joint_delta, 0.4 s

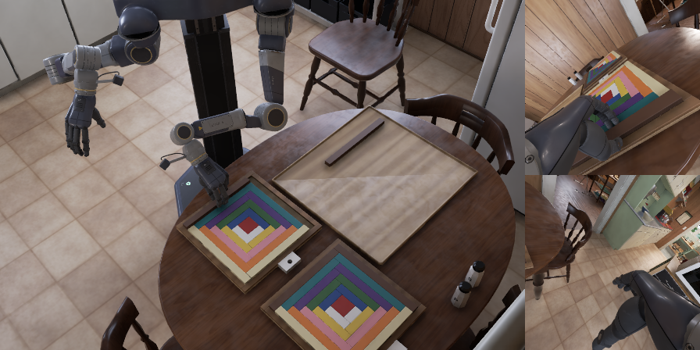R joints 99 75 -55 129 70 -102 44, 332 -401 264, 0 0 -100, 88 -48 0, 96, tips 15 -12 123, 21 106 124, 4 106 125, -13 107 122, -28 104 102. L joints -23 44 -57 71 -14 -108 96, 470 -78 35, 18 11 -98, -83 -51 -21, 22, tips 14 -27 124, 23 -64 125, 6 -64 125, -10 -43 56, -22 -42 51. Torso joints 514. Base. Camera 1575 -98 1434, -64 10 -76, 21 98 -5

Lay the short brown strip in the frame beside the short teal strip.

L502499500504500499499506t500503500i500497500m500497500r500500500l501500500 B500500500
